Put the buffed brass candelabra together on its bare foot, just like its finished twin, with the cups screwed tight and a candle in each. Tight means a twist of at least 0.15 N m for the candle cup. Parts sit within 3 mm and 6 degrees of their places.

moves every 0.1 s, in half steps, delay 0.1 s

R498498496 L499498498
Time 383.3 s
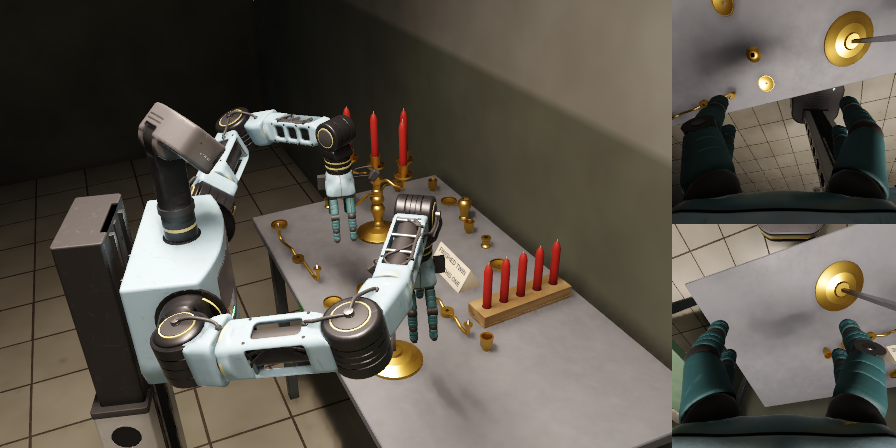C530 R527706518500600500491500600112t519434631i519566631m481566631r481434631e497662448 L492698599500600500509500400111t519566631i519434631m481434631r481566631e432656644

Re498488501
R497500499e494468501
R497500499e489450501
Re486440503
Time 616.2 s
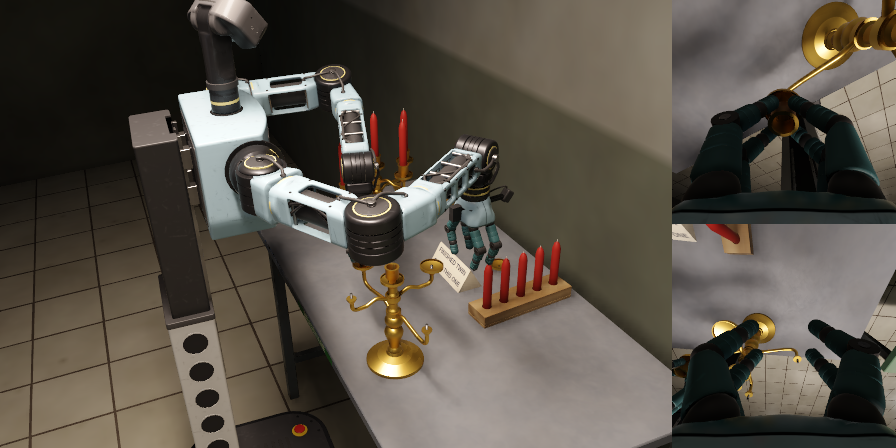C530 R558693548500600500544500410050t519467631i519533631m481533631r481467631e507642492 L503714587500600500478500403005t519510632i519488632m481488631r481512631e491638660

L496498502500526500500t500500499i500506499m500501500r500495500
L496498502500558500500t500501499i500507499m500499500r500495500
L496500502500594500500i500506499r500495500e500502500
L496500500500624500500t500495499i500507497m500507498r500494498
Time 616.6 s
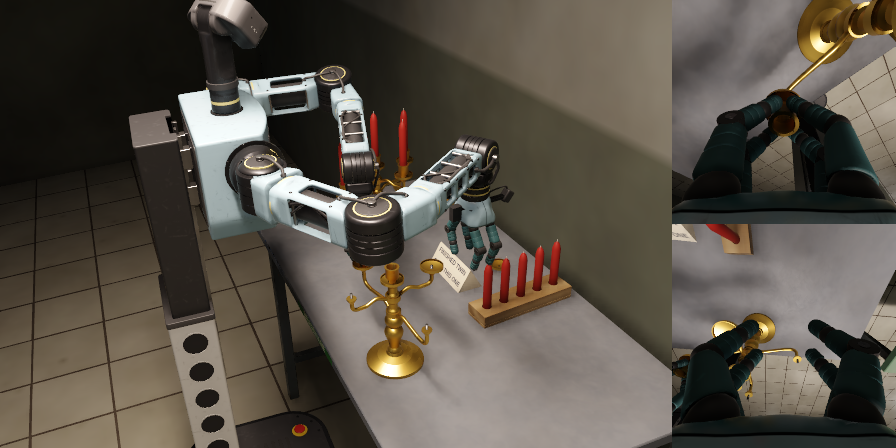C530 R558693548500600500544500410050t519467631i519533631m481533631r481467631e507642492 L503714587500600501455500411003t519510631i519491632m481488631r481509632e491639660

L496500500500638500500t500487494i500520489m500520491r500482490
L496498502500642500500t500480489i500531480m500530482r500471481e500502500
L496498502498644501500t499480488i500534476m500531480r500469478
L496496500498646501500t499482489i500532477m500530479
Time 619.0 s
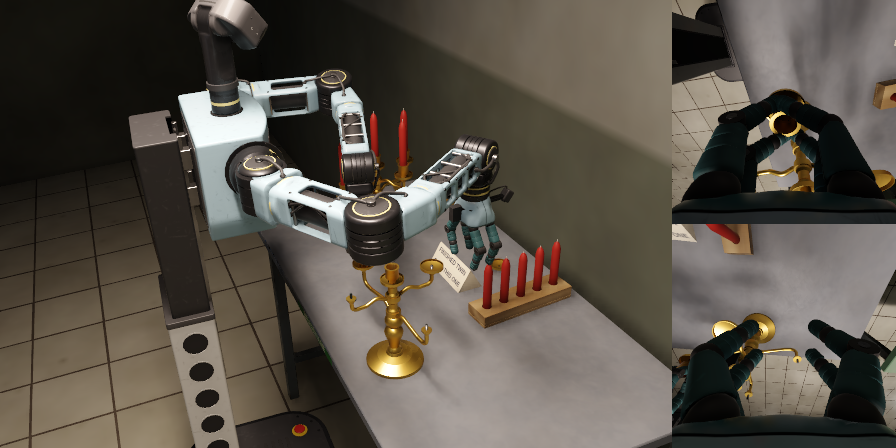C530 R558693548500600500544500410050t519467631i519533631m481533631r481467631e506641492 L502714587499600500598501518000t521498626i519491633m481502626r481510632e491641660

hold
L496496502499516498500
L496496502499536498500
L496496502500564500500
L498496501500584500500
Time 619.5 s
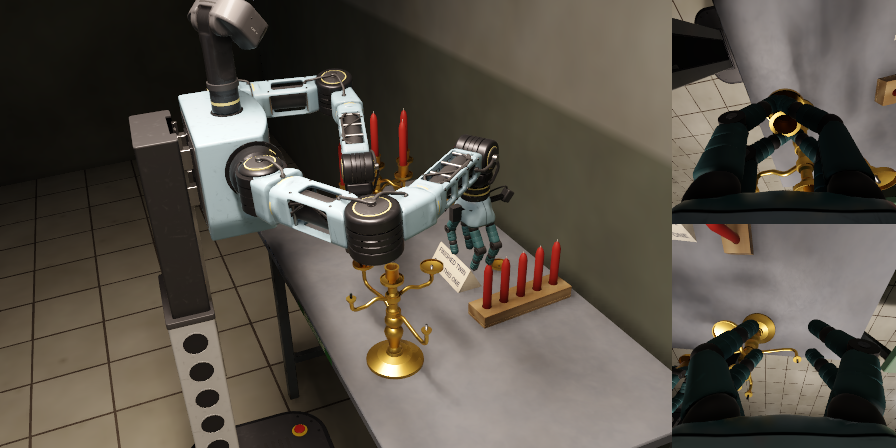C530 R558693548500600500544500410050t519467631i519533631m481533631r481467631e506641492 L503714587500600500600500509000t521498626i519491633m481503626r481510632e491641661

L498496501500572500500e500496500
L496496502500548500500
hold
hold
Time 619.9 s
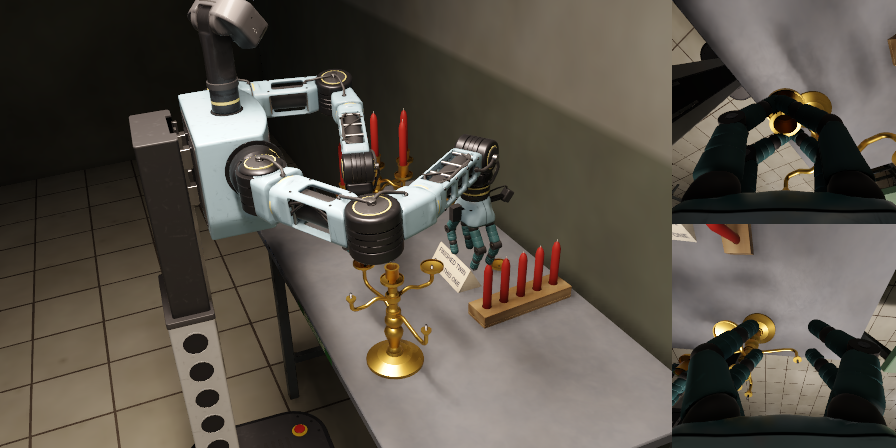C530 R558693549500600500544500410050t519467631i519533631m481533631r481467631e506641492 L503714587500600500597501475000t521497626i519491633m481503626r481510632e491641661

Lm500519486
hold
Lt498489493r500464475
Lt498496497i500527483m500510493r500473484
Lt498511503i500505494m500490502r500494495
Lt498523504i500489498m500476505r500509498
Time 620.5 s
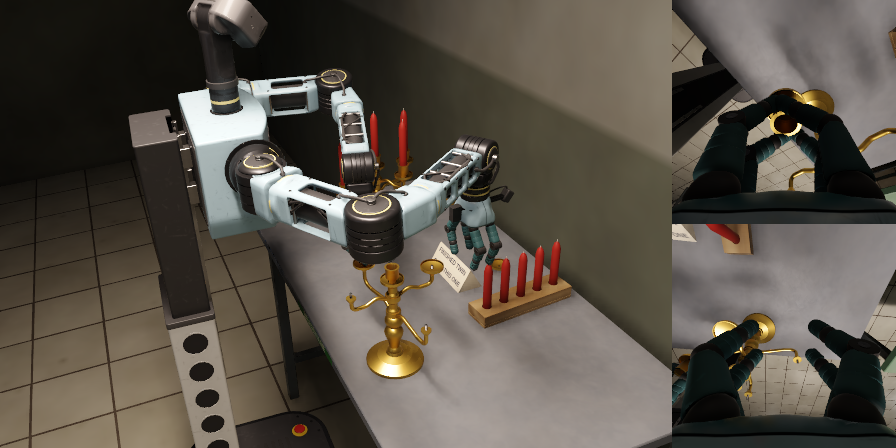C530 R558693548500600500544500410050t519467631i519533631m481533631r481467631e506641492 L503714587499600500596501473000t521499626i519490632m481503625r481511632e491641661

Lt498525505i500488499m500475506r500511499
Lt498522504i500489500m500473506
Lt498509501i500494500m500485502
Lt499500500i500498500m500496500
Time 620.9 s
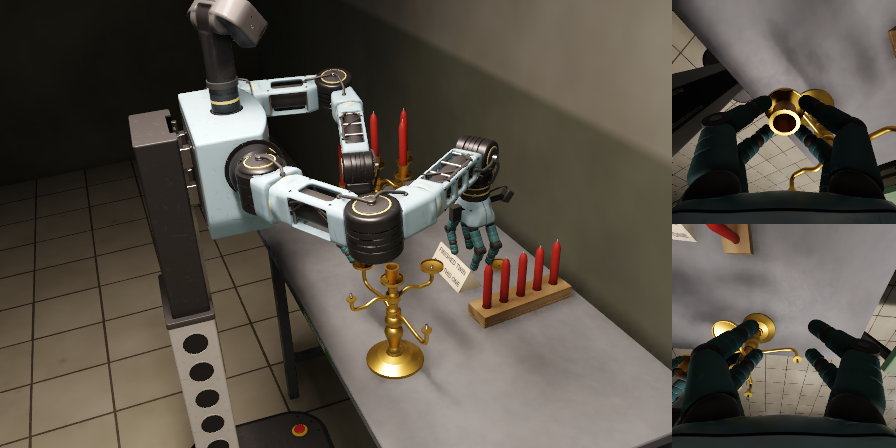C530 R558693548500600500544500410050t519467631i519533631m481533631r481467631e506641492 L502714587500600500596501472031t519525631i519478631m481476631r481521631e491641661

Lm500501500
Lm500503500
hold
Lt500499500
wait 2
L498484501
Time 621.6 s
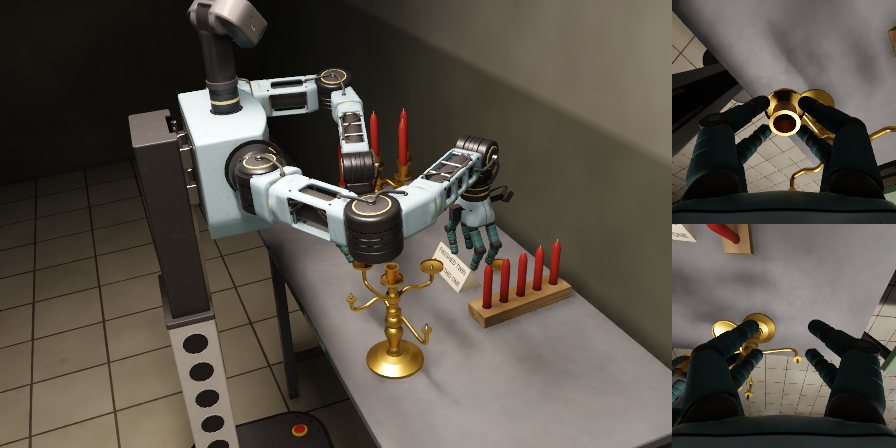C530 R558693548500600500544500410050t519467631i519533631m481533631r481467631e506641492 L502714587500600500596501472028t519522631i519478631m481478631r481522631e491641661

L498466501
L499438503500494500500
L503416505499486498500
L514412513500470500500
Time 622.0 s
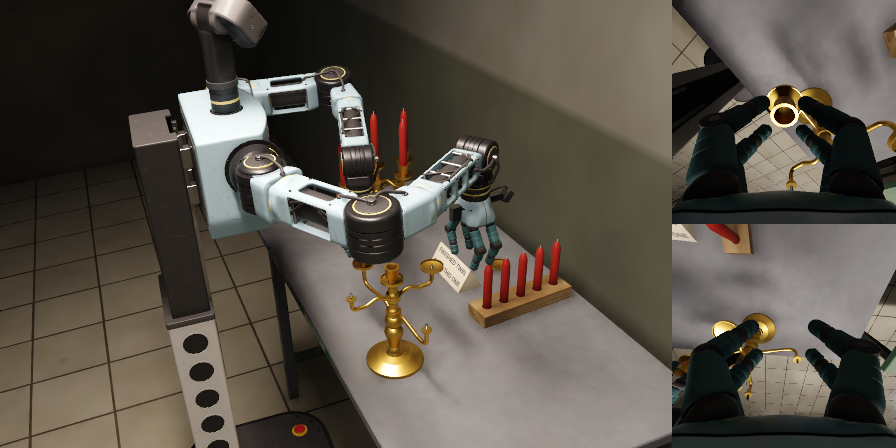C530 R558693548500600500544500410050t519467631i519533631m481533631r481467631e506641492 L503707587500600500597500475028t519522631i519478631m481478631r481522631e490638662

L526420522500456500500
L543436536500442500500e492468523
L556448547502436499500e490472528
L555462545502440499500e491480525
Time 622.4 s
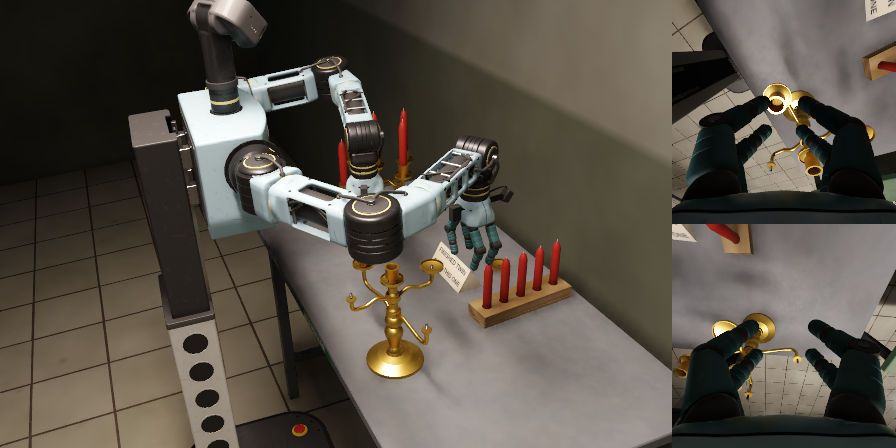C530 R558693548500600500544500410050t519467631i519533631m481533631r481467631e506641492 L508696592500600500600500501028t519522631i519478631m481478631r481522631e489632665

L545470539500452500500e493484520
L528482526500468500500e495490512
Le498498505
hold
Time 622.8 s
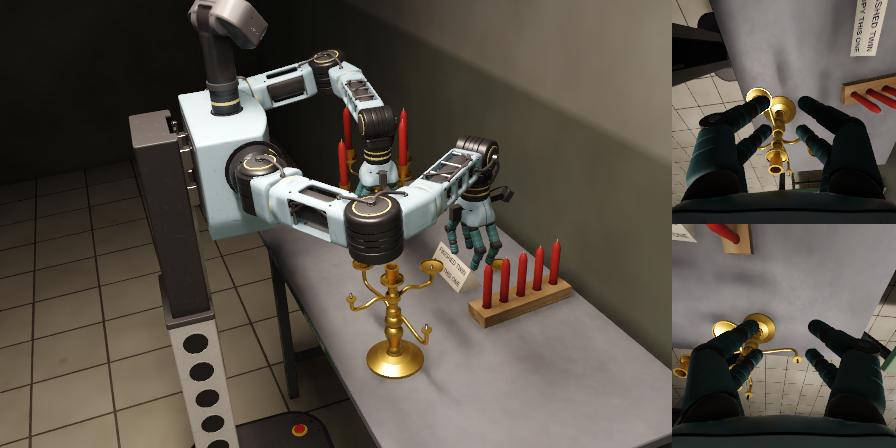C530 R558693548500600500544500410050t519467631i519533631m481533631r481467631e506641492 L514692596500600500598500522028t519522631i519478631m481478631r481522631e488630668

L499498503
hold
hold
B502503500
B508511500
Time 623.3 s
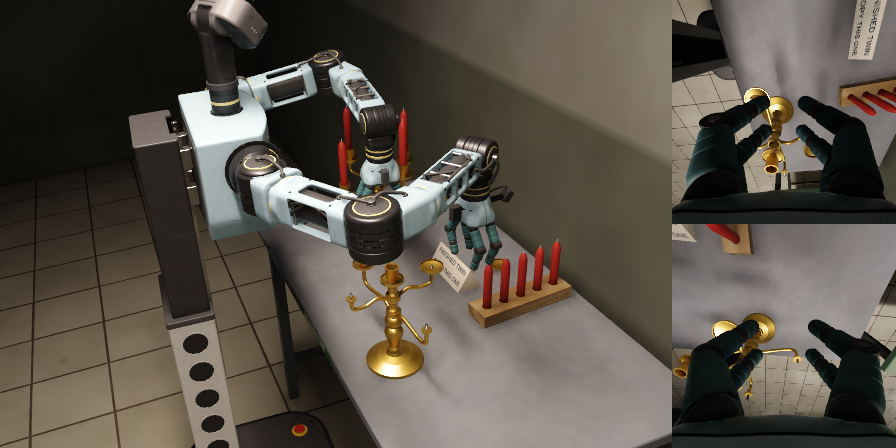C530 R558693548500600500544500410050t519467631i519533631m481533631r481467631e507641492 L515692597500600501597500523028t519522631i519478631m481478631r481522631e488631669

B516523500
B524535500
B530545500
B535551500
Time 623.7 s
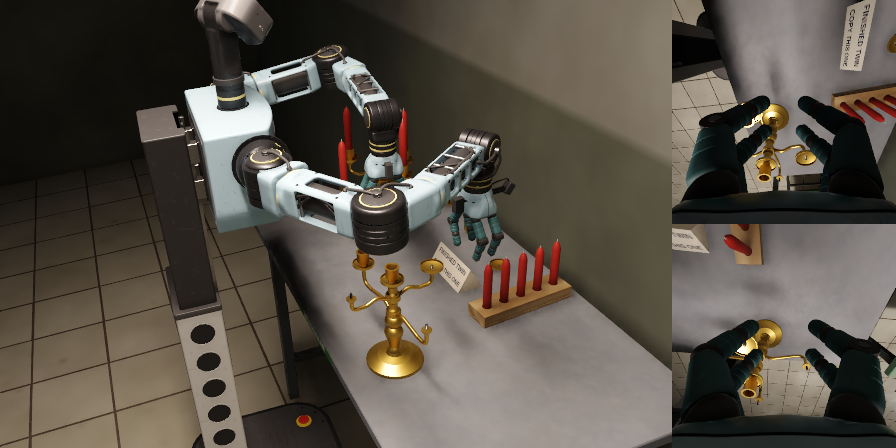C530 R562693563500600500544500410050t519467631i519533631m481533631r481467631e512641507 L519692611500600501597500523028t519522631i519478631m481478631r481522631e493631684

B536552500
B535550499
B531545499
B525537500
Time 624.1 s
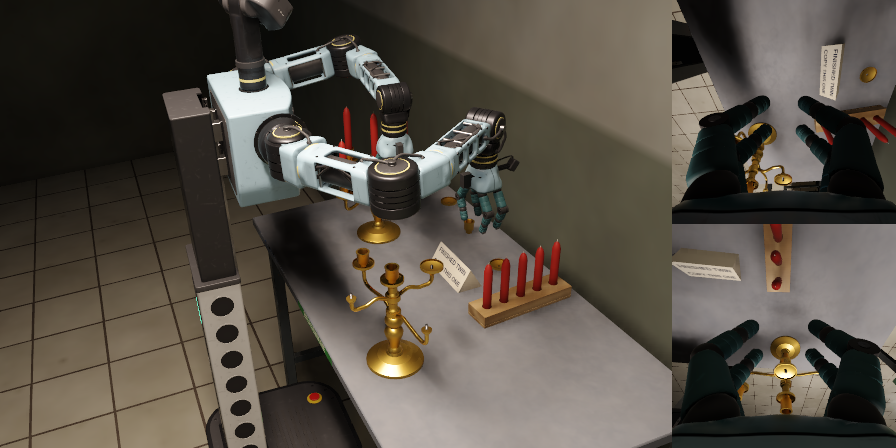C530 R570693587500600500543500410050t519467631i519533631m481533631r481467631e518641530 L527692636500600500597500523028t519522631i519478631m481478631r481522631e501631707

B518526500
B509514500
hold
hold
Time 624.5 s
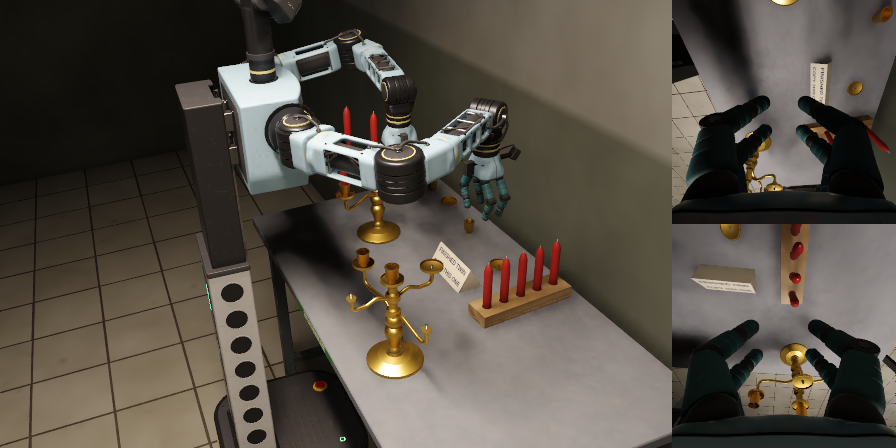C530 R572693596500600499544500410050t519467631i519533631m481533631r481467631e520641538 L529692645500600500597500523028t519522631i519478631m481478631r481522631e503631715

hold
hold
hold
hold
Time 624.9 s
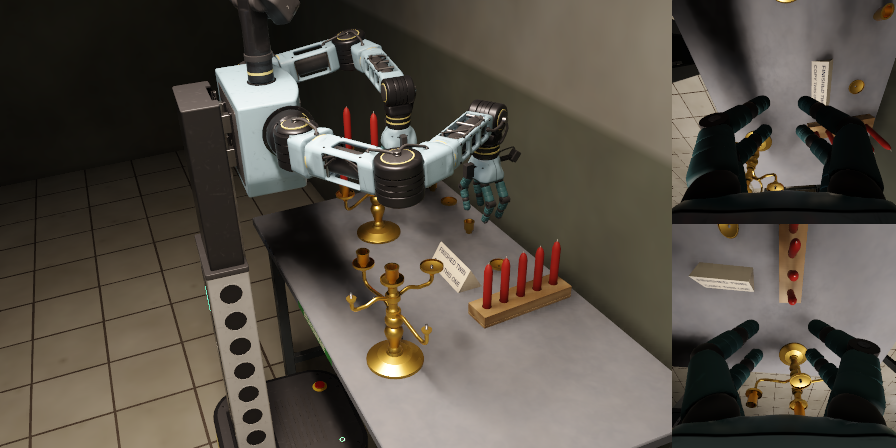C530 R572693595500600500544500410050t519467631i519533631m481533631r481467631e521641538 L529692643500600500597500523028t519522631i519478631m481478631r481522631e503631715

hold
hold
hold
hold
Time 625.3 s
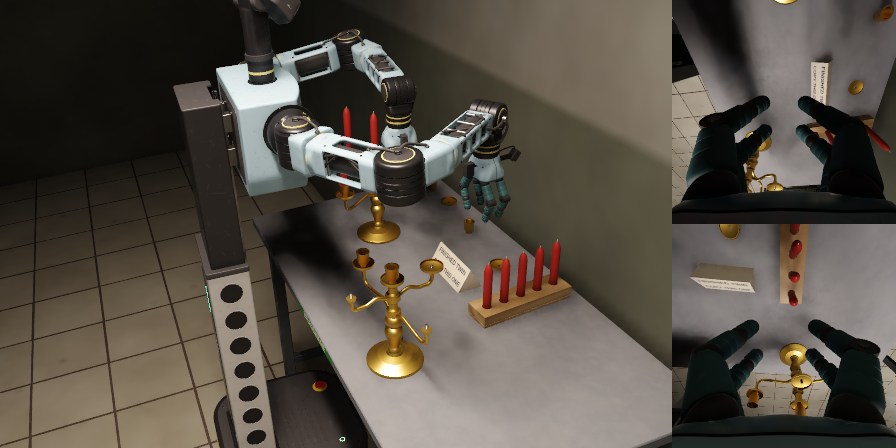C530 R572693595500600500544500410050t519467631i519533631m481533631r481467631e521641538 L529692643500600500597500523028t519522631i519478631m481478631r481522631e503631715

hold
L497482504500492500500
L498460505500482500500
L498424513500466500500
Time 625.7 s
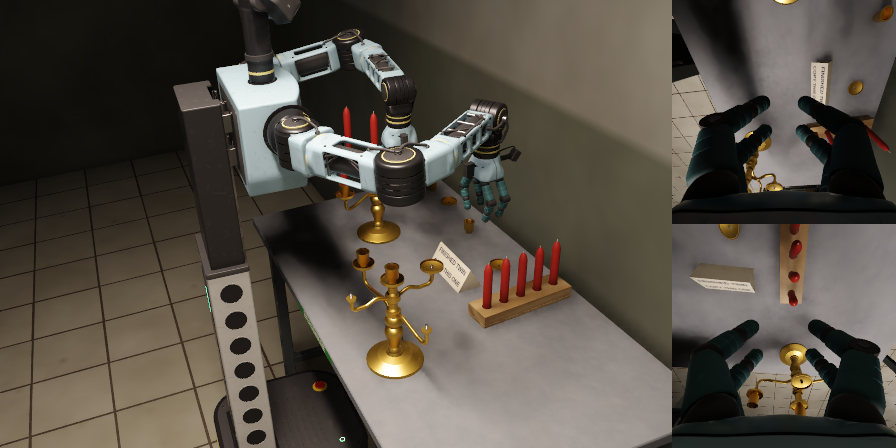C530 R572693595500600500544500410050t519467631i519533631m481533631r481467631e521641538 L529690644500600500597500525028t519522631i519478631m481478631r481522631e503630715

L499398523500452500500
L502382545500442500500e476444531
L505380568500436500500e470444544
L508392594500434500500e460448561
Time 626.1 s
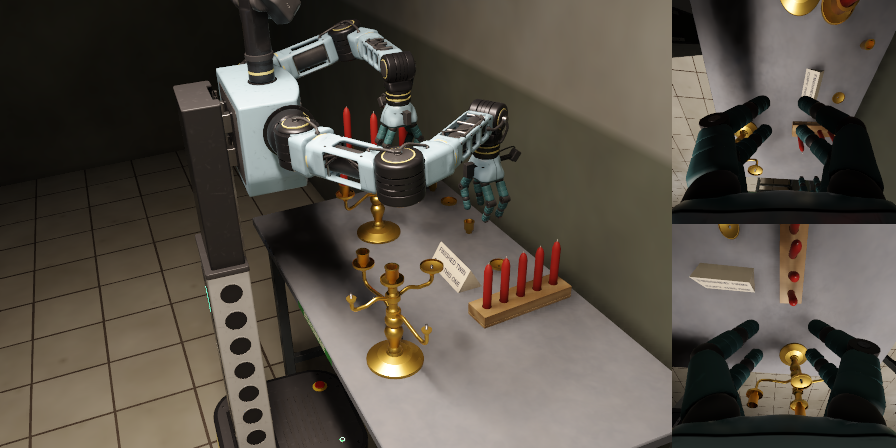C530 R572693595500600500544500410050t519467631i519533631m481533631r481467631e521641538 L530674649500600500586500550028t519522631i519478631m481478631r481522631e500622719

L510408613500432500500e455460572
L511430628500432500500e451474582
L512448637500432500500e447484586
L514464645501432502500e444494585
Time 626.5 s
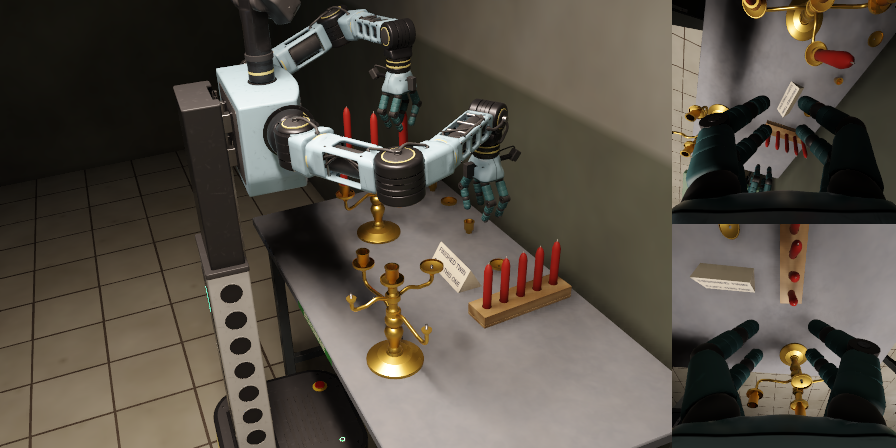C530 R572693595500600500544500410050t519467631i519533631m481533631r481467631e521641538 L532662666500600500563500577028t519522631i519478631m481478631r481522631e492617732

L511478649501432502500e441502583
L510490652501430502500e439508579
L509498653503430501500e437514576
L507506654503430501500e436516570
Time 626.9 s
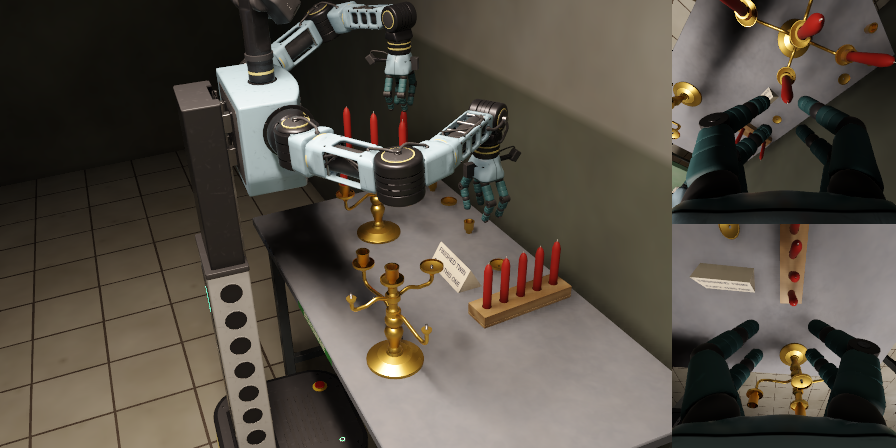C530 R572693595500600500544500410050t519467631i519533631m481533631r481467631e521641538 L534659689500600499532501595028t519522631i519478631m481478631r481522631e483618744

L504514653503432501500e437520564
L503520651500432500500e436520558
L502526649500432500500
L501532650500432500500
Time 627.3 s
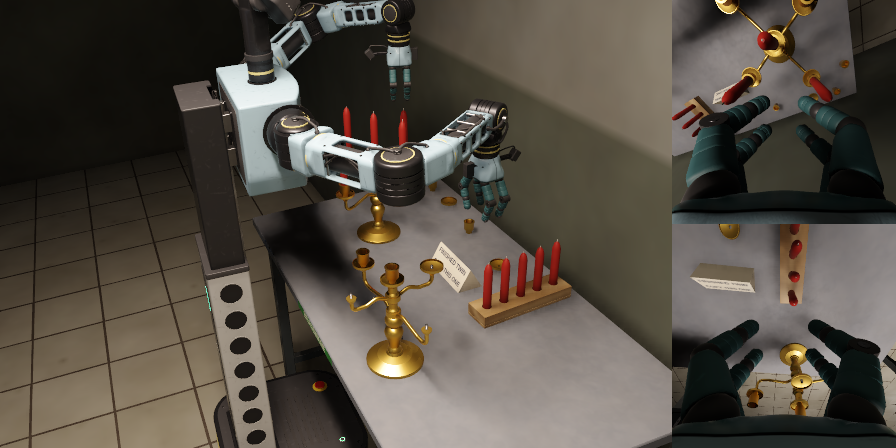C530 R572693595500600500544500410050t519467631i519533631m481533631r481467631e521641538 L536661711500600499497501600028t519522631i519478631m481478631r481522631e473621754

L500536649503432501500
L499544647503432501500
L498552642503430501500
L496568634503430501500
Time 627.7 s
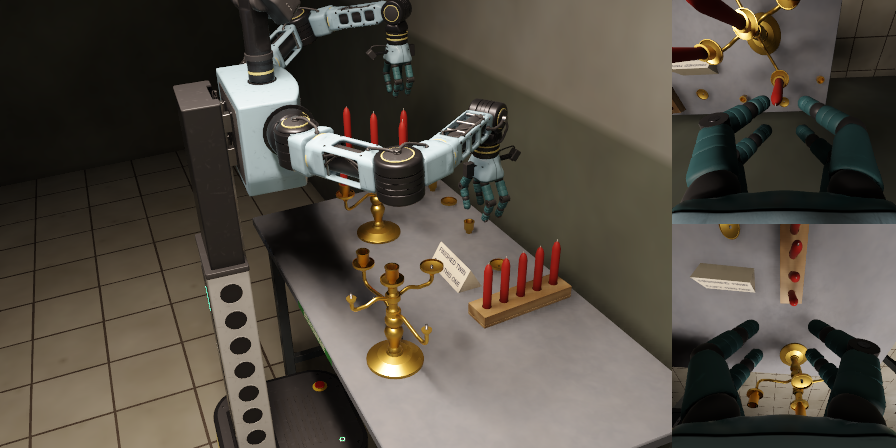C530 R572693595500600500544500410050t519467631i519533631m481533631r481467631e521641538 L536667734500600499462501592028t519522631i519478631m481478631r481522631e465626760

L496582625502430499500e469534522
L495598612502432499500e471532518
L498612599502432499500
L496622584502432499500
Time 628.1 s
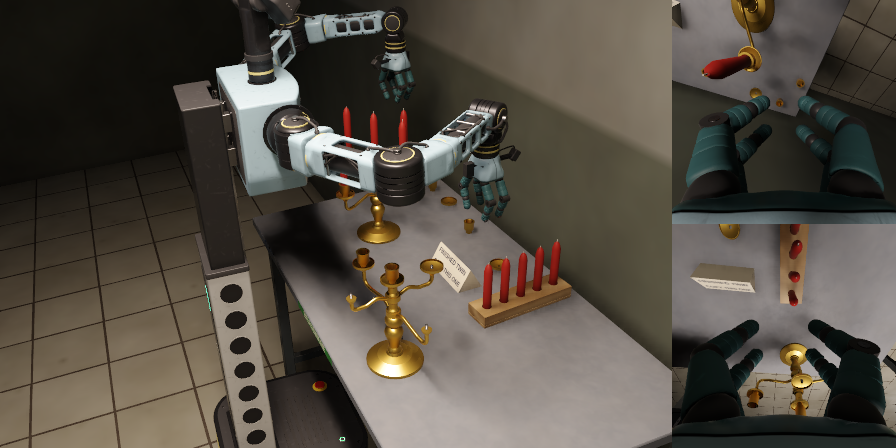C530 R572693595500600500544500410050t519467631i519533631m481533631r481467631e521641538 L536681752500600499431501573028t519522631i519478631m481478631r481522631e460631763

L497632573502432499500
L497638561502432499500
L496642550502432499500
L497646540502432499500e516540496
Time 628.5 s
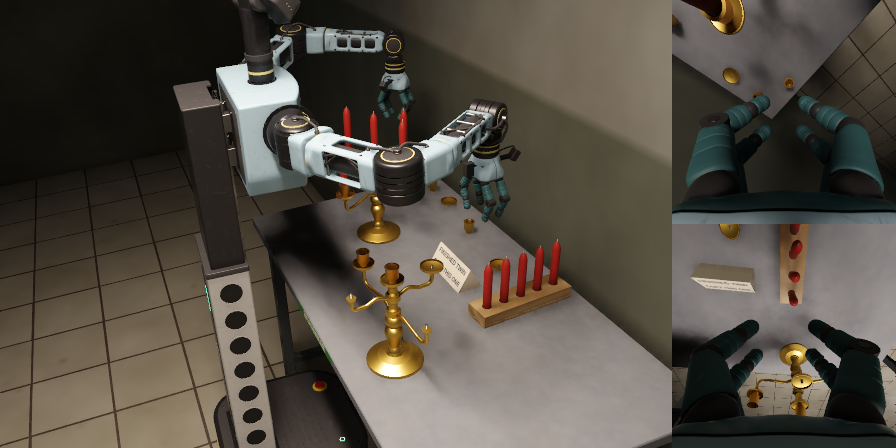C530 R572693595500600500544500410050t519467631i519533631m481533631r481467631e521641538 L536701762500600499410500544028t519522631i519478631m481478631r481522631e459638764

L497648531502432499500
L497648524502432499500
L496648518502432499500
L496648514502432499500
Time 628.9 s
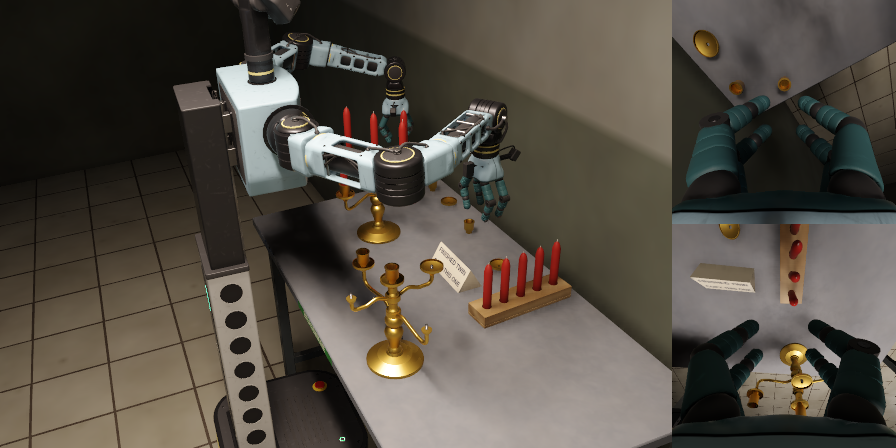C530 R572693595500600500544500410050t519467631i519533631m481533631r481467631e521641538 L536723766499600499400499509028t519522631i519478631m481478631r481522631e463645763

L496642509502436499500
L496620505502446499500
L496592502501458497500
L497558499
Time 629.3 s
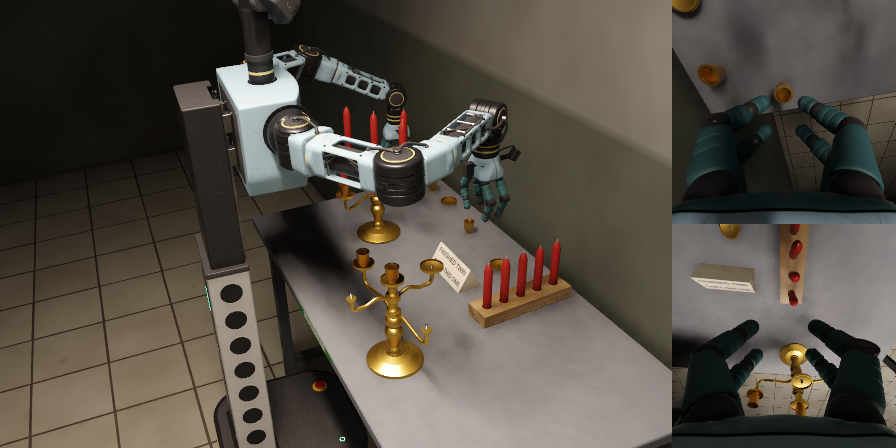C530 R572693595500600500544500410050t519467631i519533631m481533631r481467631e521641538 L536743768499600499402499478028t519522631i519478631m481478631r481522631e468653760

hold
hold
L499502498502498499500
hold
